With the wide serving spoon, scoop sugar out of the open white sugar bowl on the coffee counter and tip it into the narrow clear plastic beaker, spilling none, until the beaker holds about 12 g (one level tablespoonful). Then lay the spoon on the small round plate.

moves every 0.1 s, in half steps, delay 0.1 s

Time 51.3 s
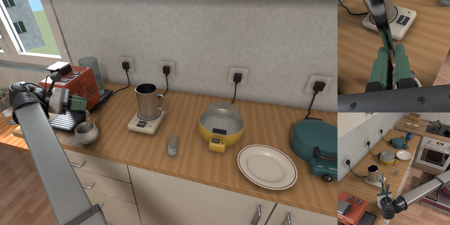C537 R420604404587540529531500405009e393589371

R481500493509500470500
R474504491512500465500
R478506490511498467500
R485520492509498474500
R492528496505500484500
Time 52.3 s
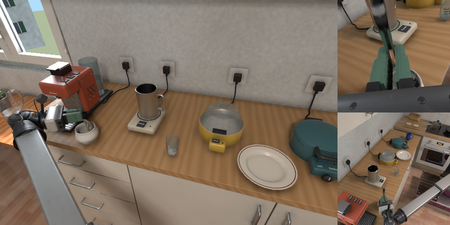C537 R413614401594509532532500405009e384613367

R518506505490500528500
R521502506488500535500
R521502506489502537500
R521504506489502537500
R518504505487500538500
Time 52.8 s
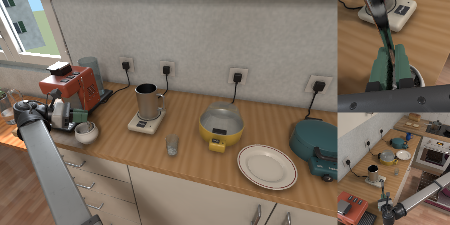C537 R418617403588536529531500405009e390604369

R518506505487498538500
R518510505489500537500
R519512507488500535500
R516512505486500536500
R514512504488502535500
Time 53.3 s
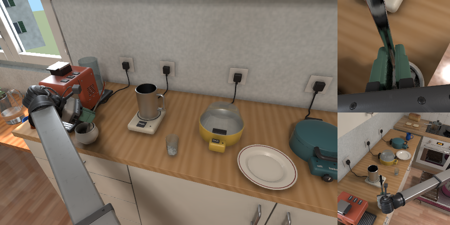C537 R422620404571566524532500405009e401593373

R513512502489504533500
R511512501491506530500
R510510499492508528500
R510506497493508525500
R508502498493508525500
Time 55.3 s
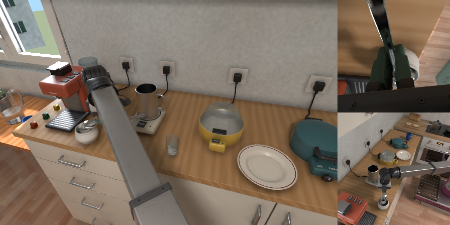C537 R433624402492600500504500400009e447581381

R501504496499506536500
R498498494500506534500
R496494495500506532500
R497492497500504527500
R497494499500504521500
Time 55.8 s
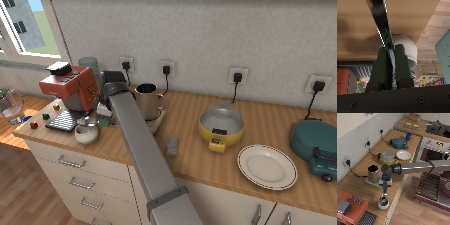C537 R432625401462592500499500400009e460585379

hold
hold
R502496499501500502500
R502496499
hold
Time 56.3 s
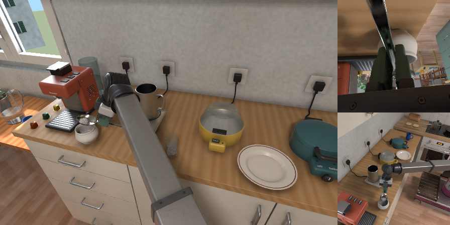C537 R432625400455590501497500400009e464587378

hold
hold
hold
R500496500
hold
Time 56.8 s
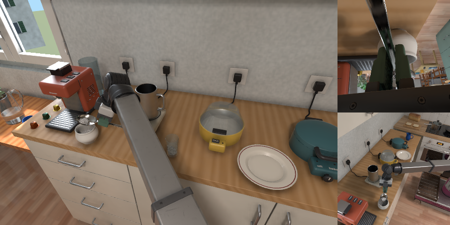C537 R431625400455590501497500400009e464587378

hold
hold
R505494496
R509490495500502500500
R519480494499502498500
R532472490499502496500
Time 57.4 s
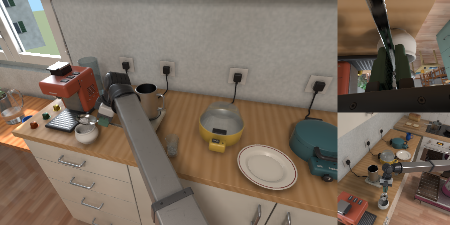C537 R432624400456590502496500400009e464586378

R552464486499502496500
R570460484501502496500
R586460481
R594464478499500496500
R598472477499502496500
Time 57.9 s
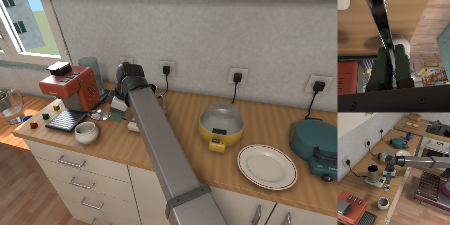C537 R449615396459591502495500400009e476578373

R602476476501502496500
R600482472501504496500
R600488472499506496500
R600494470499506496500
R602498470499506498500
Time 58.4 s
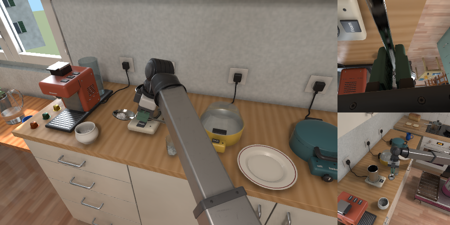C537 R472611390462593503492500400009e499574366

R600502466501506497500
R601508468501508496500
R599512468499508496500
R597516469499506496500
R596520472499506496500
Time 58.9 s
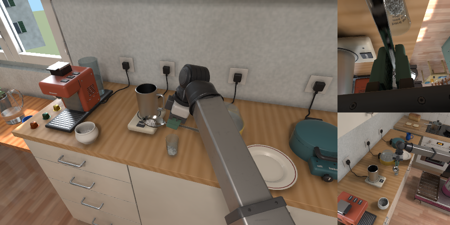C537 R501614380465594505485500401009e521575356

R593524475
R582526482499500498500
R568526489499496496500
R552522498499494496500
R535516504499492498500
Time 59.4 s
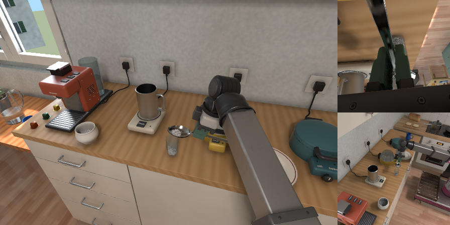C537 R521620376468595505484500401009e540582350

R520508504502494499500
R509504503502496499500
R503500501500498500500
hold
hold
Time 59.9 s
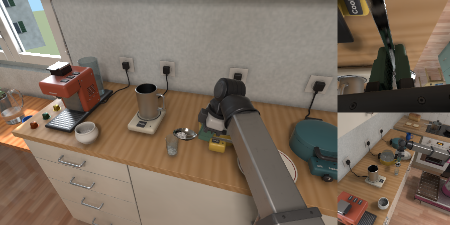C537 R525623376469595503489500401009e544584351

hold
R503490501499498492500
R503484503498496482500
R502478506497494472500
R500476506497494465500
R496472508497494463500
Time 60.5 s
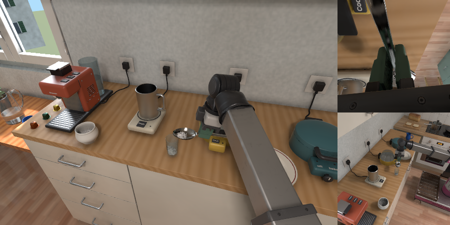C537 R526621377480598502492500400009e539580353

R495472506499494463500
R494472506499494463500
R491472505499492463500
R487472506499492463500
R485474507499494463500
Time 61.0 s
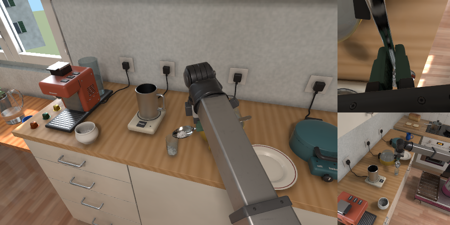C537 R524614379515599500498500400009e522574356

R485474505501494464500
R485476505502492466500
R485480505500492468500
R487484506500492473500
R487486504501490477500
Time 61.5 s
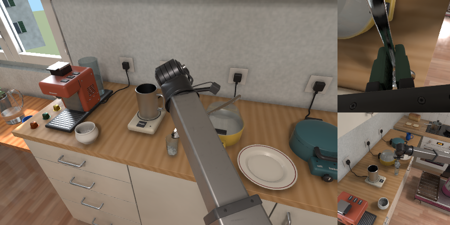C537 R519608380546589502504500400009e505573357

R487486504502492479500
R489488504502494480500
R488488502502494480500
R489490499502496480500
R489490499503498482500
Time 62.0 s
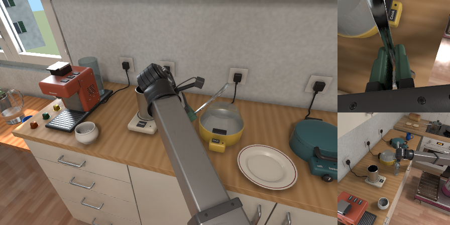C537 R515606381562578507511500401009e494575356

R487490500503498482500
R487492500503496482500
R485492499502498480500
R485492499503498478500
R482490497505500475500
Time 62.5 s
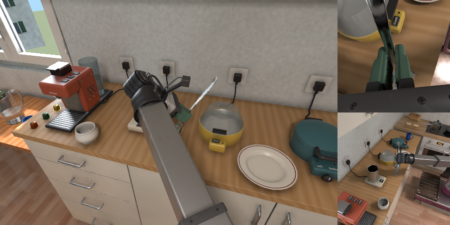C537 R511604381575566510513500401009e485579354

R482490497504500473500
R484492497503500478500
R487494498501500483500
hold
hold
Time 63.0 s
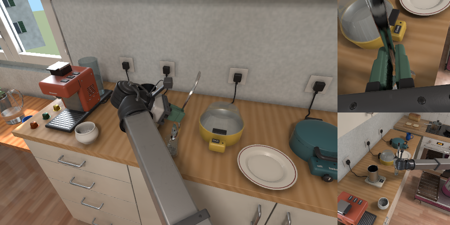C537 R507602380586550512513500401009e475585353

R502496499500500500500
hold
hold
hold
hold
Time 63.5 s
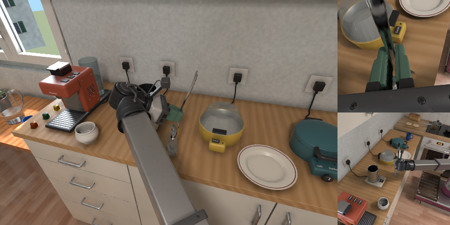C537 R506602380587548512513500401009e474585353

R504494499
R504488499
R504474501
R509464501501500504500
R529466499499498515500
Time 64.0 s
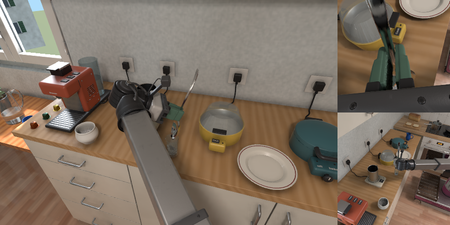C537 R506600380587548512513500401009e475583353

R555476495496496528500
R581492491494498540500
R597506488494498546500
R602516484494502546500
R601524480493506544500
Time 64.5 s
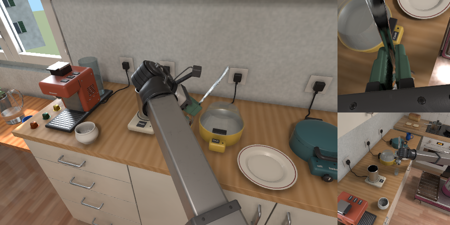C537 R522596379571570511515500401009e496570352

R600528477494510542500
R600532472496516539500
R599536468499522536500
R596536465500526534500
R593536462500530532500
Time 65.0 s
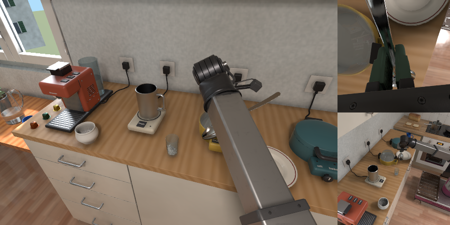C537 R548605372540591502504500400009e533569349

R590538459501534531500
R587540458505538530500
R582542455507540527500
R574546455509544527500
R568548457510546526500
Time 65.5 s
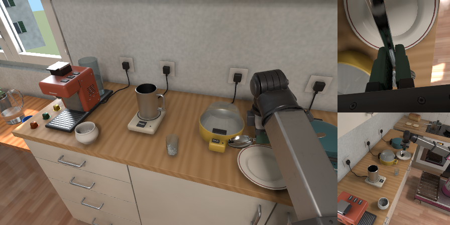C537 R571616361512599497472500404009e566576340

R560552464513542527500
R552556473514536525500
R539554483515526520500
R525546494512514517500
R515530500507506510500
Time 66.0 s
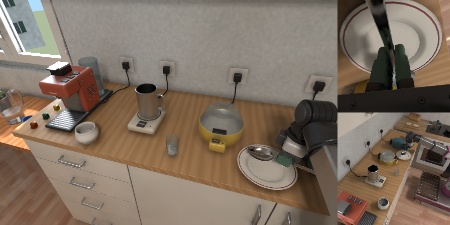C537 R585631353489599508441500420009e588590326

R509516501504502505500
hold
hold
hold
R500506500
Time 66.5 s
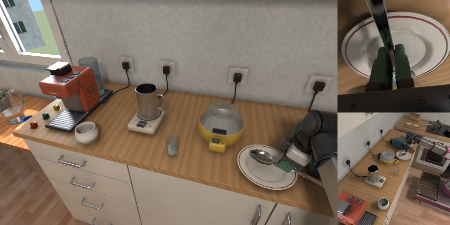C537 R587635353484598512438500421009e592594324

R502514499
R503518501
R503518501
R500514500
R500510500
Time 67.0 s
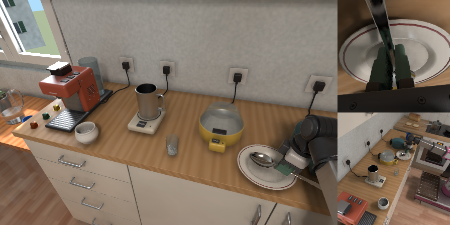C537 R587640353484598512439500421009e592598324

R500504500
R500502500500500500513
hold
hold
hold
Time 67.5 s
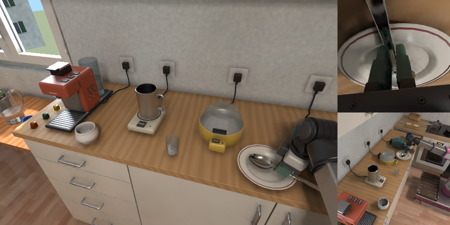C537 R587641353485598512439500421010e592599324

hold
hold
R502490499
R502482499501500502512
R504468499
R506454498500500500540
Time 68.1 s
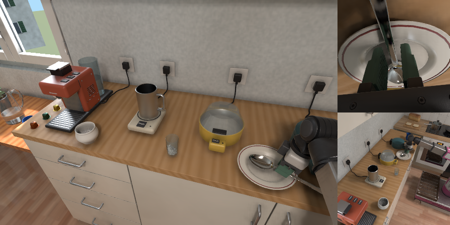C537 R587639353484598512439500421022e592598324

R509438495500500500530
R514426491500500500533
R519424486
R520428485
R519444488
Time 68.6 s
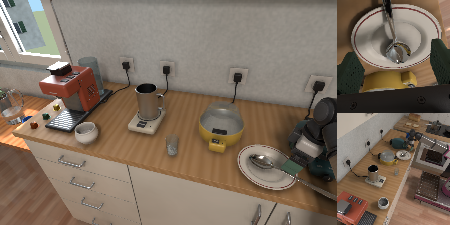C537 R590623351484598512439500421094e595583322

R514462491
R506480494
hold
hold
hold
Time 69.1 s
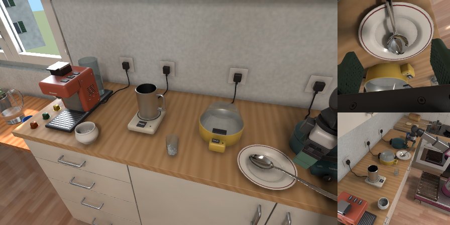C537 R593614349484598512439500421094e597576320

hold
hold
R501500502
hold
hold
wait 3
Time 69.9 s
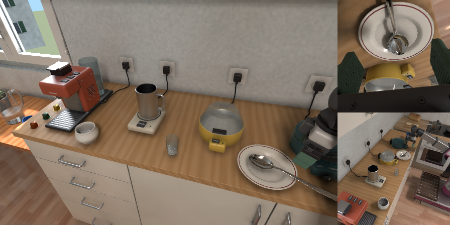C537 R593615349484598512439500421094e597576321

hold
hold
hold
hold
hold
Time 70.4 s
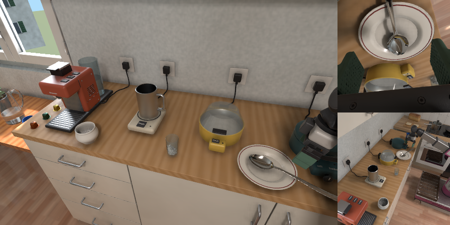C537 R593615349484598512439500421094e597576321

done
